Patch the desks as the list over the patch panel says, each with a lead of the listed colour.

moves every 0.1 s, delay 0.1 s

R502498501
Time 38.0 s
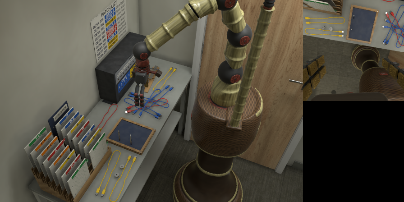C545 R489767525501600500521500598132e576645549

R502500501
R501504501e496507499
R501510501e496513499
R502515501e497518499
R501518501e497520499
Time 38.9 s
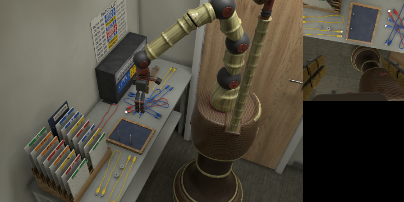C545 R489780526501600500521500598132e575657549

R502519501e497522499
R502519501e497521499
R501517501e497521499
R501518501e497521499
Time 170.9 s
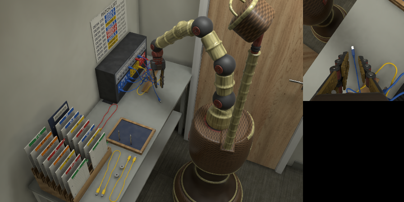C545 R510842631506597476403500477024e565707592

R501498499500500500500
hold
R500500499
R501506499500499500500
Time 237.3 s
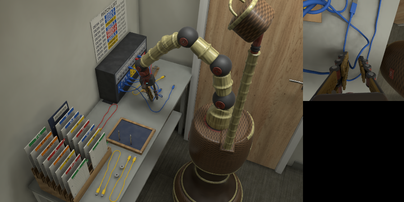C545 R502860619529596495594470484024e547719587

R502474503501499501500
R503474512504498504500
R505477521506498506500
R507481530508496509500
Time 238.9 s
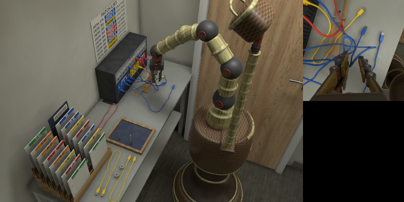C545 R507841645502598520600499493024e570706581

R503476501499503500500
R508477510498507500500
R512482520497512500500
R516491529497517501500
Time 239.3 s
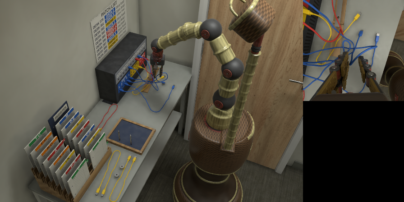C545 R509832648503598518599500485024e574704580

R519497535496521501500
R520502535496521501500
R519505532497520502500
R515505523498515501500
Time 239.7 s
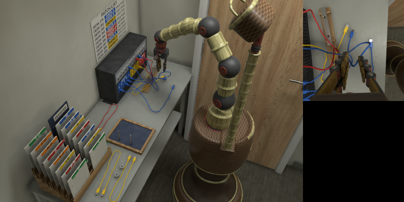C545 R517832663506599511590500457024e573706588

R510503514499509501500
R504500505501504500500
R502498500501502500500
hold
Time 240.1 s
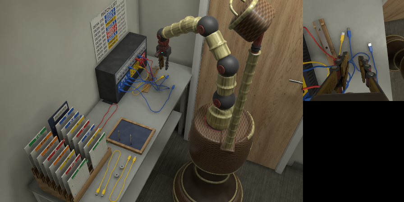C545 R520834669506599508584500446024e572708594

hold
hold
R502503503501499499500
R504508508502499499500
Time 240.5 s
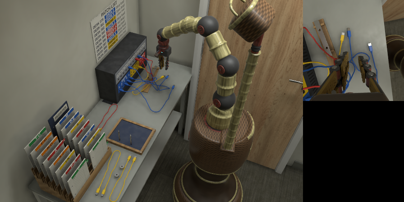C545 R520834669506599509584500445024e572708594

R506516515503498499500
R508522520504497498500
R509526523504497497500
R509524522504498498500
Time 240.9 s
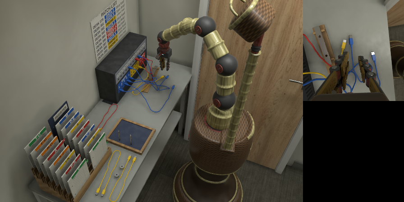C545 R522841675508599512585500448024e570711599

R507518517504498499500
R505510510503498499500
R503503503
hold
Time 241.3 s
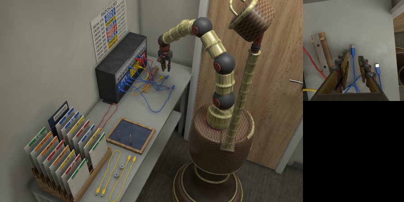C545 R525850683510598517587500450024e567716605

hold
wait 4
R500498498
hold
hold
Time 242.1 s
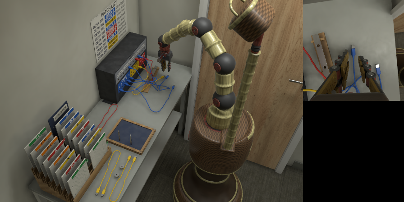C545 R525850683510598517587500450024e567716605

R501498499
hold
R502499499502500503497
R503502497504498508500
R504505496505497512500
R505505496506496513500
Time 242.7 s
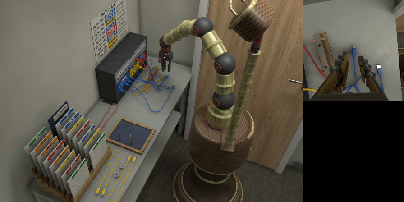C545 R525851683504598520587506451024e569715603

R504505497506496513500
R503506497505497513500
R503506497505497513500
R504507497505497512500
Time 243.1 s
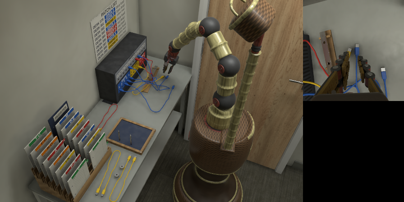C545 R527854682484595528586527457021e576713600

R505509498505497511500
R504513498505498511500
R503514497505498511500
R500517498504498508500
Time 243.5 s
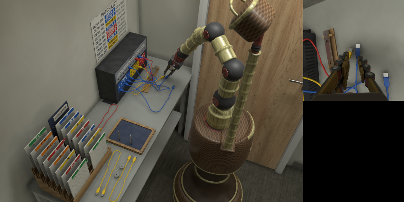C545 R528859681467588533582545463021e583720595

R498520500
R496519501
R496514501
R498507500
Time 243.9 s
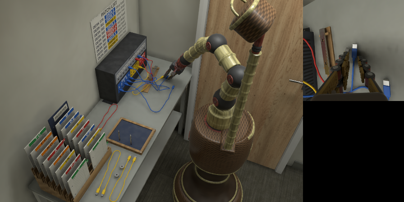C545 R528868682460585536579551466021e586733592

R500503498
R499503499
hold
hold
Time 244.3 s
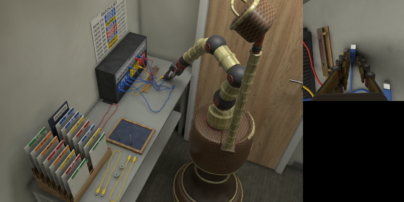C545 R527870682460585536579551466021e585735592

hold
R499501499500500501479
hold
hold
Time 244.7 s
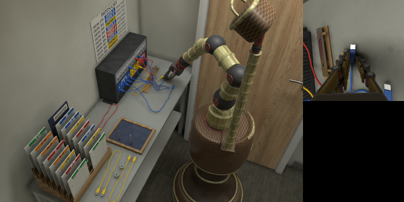C545 R527870682460585536579551466021e585735592

hold
hold
R500500498
hold
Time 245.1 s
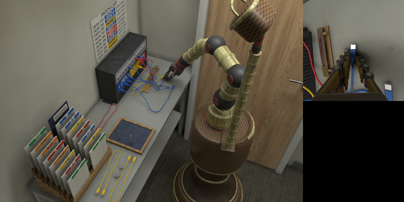C545 R527870682460584536579552466016e585735592

hold
hold
hold
hold
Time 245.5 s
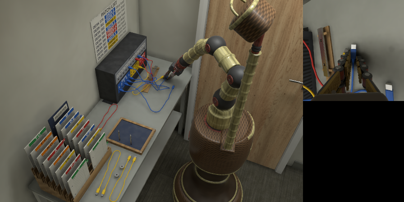C545 R527870682460584536578552466013e586736592

hold
R501494497
R501485496499499499500
R500469495499494498500
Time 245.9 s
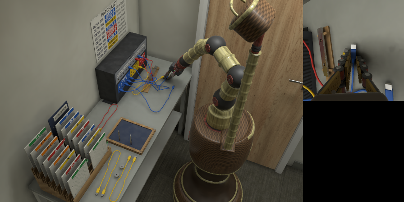C545 R527869682460584536578552466013e586735591

R500459490499488497500
R500452483498480495500
R500450476498473492500e507472486
R498450471498468491500
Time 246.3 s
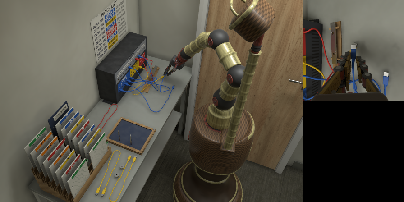C545 R526854678458586528585548480013e588723588

R495452468499466490500
R488457466500467490500
R480462464501469491500
R474466462502471492500
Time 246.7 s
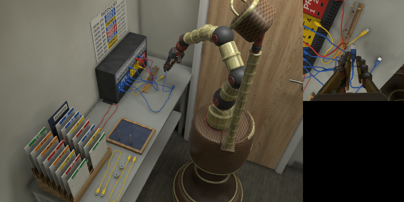C545 R525836667461591510591537518013e590714580

R470468461502472493500
R468469460503472494500
R466470461504473495500
R463474465504475496500
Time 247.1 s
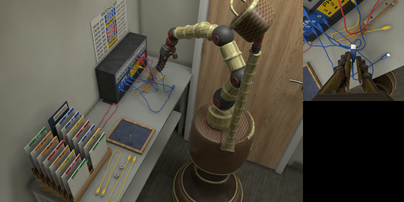C545 R511821648472596498576524561013e589709574

R458479472504478497500
R452487481504481498500
R447494488504484500500
R447502494504487501500
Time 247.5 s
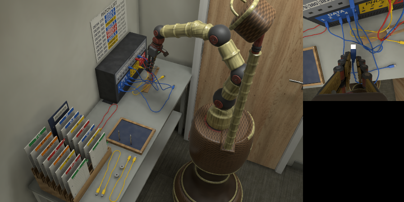C545 R493812636478598497553515584013e582708574

R451508499503490501500
R459516503502493501500
R467521507502496502500
R478519507
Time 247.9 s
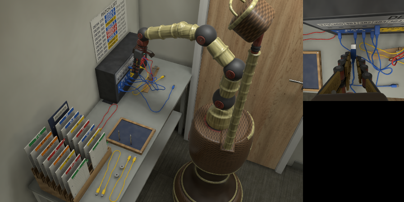C545 R471817635480598497539511592013e567713581

R488512505
R496504502500500501500
R500500500
hold
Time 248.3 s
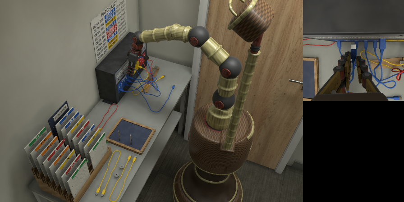C545 R464823638478598498537510592013e561717584

hold
hold
R498498501500499499500
R495498503500498499500
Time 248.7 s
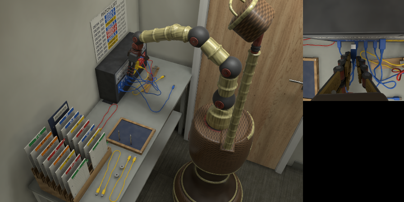C545 R464823638478598498537510592013e561717584

R494499503
R496498502
R497498501500500500500
R497497501
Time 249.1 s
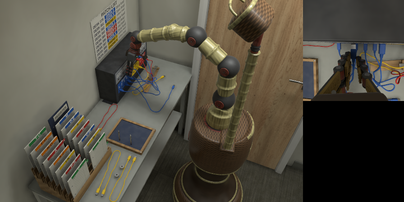C545 R461824639479598497536510593013e558718586

R497498501
R496498501
hold
hold
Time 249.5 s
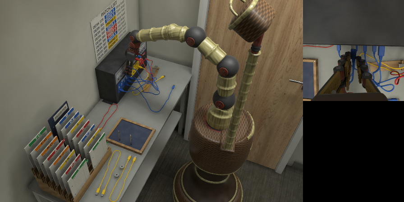C545 R461823640480598497536510593013e557719587

hold
R496499501
R494498501
R492498502
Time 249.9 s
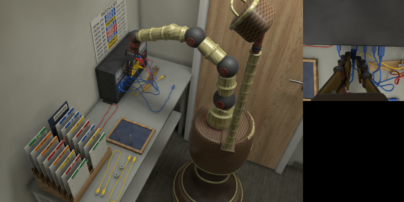C545 R461823640481598497536510593013e556719587

R489498504
R487497505
R486497505
hold
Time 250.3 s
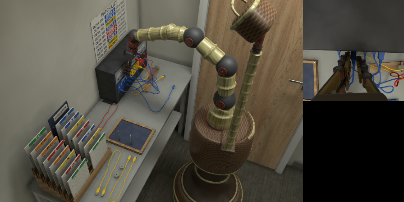C545 R458823641481598497536510593013e554720589

R494497502
R497497500
R500498499
R502498498
